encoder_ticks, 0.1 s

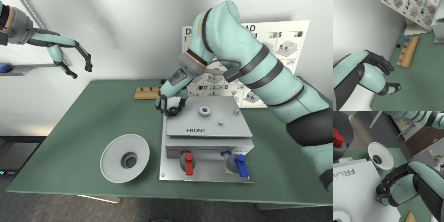R joints 97 29 -38 88 142 -115 0, 483 46 135, 0 1 -100, -49 87 1, 24, tips 13 19 104, 20 55 105, 5 56 105. L joints 90 100 -39 109 131 -89 40, 529 315 220, 0 0 -100, -91 42 0, 28, tips 12 -19 105, 20 -59 105, 6 -60 106. Torso joints 98. Base. Camera 261 17 387, 65 14 -75, 15 -99 -5
3146,2381,1616,3054,3663,738,2045,24,13,19,104,20,55,105,5,56,105,3072,3191,1602,3288,3538,1032,2505,28,12,-19,105,20,-59,105,6,-60,106,98,0,0,2048

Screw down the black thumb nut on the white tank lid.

3130,2436,1602,3172,3493,870,2248,21,13,18,104,20,50,105,5,52,105,3073,3191,1602,3288,3538,1031,2506,28,13,-19,105,20,-59,105,6,-60,106,98,0,0,2048
